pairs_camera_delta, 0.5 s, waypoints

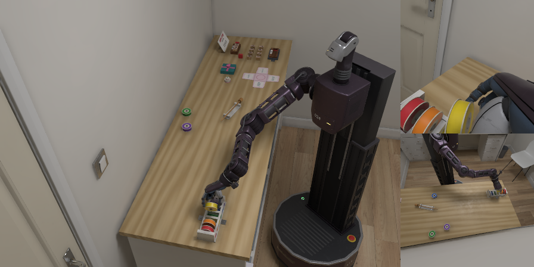R 47 303 1684, -7 95 29, -99 -10 9, 33, tips 12 9 105, 13 70 105, 6 38 53, -8 35 47, -18 34 43. Base. Camera 2271, -7 -74 -67

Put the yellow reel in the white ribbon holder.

position x=-4 y=+35 z=+3 rotation rx=-5.9 ry=+7.9 rz=+2.0 grip=-15 thumb thumb_x=+2 thumb_y=+15 thumb_z=-1 index index_x=+1 index_y=-14 index_z=-2 middle middle_x=+0 middle_y=+0 middle_z=+1 ring ring_x=+0 ring_y=+1 ring_z=-1 little little_x=+0 little_y=+1 little_z=-1 | base forward=+0 left=+0 turn_left=+0.0
